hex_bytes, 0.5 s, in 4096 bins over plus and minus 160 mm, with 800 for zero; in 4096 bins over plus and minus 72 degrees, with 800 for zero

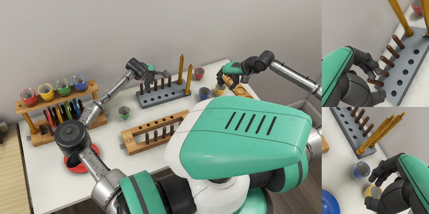R 290 959 846, 0 100 1, -80 0 60, 26, tips 15 26 124, 24 67 125, 6 67 125, -10 40 66, -22 39 59. L -34 966 848, 1 100 -2, -18 -1 -98, 26, tips 15 -27 124, 24 -68 125, 7 -67 125, -10 -39 65, -21 -39 59. Base. Camera 1946, 1 80 60, 100 -2 0

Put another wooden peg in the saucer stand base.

800800800800800800BBA80080080080080080080080080080080080080080080062D6589548048007ABBC18008008008008008008008008008017F480A800800800800800800
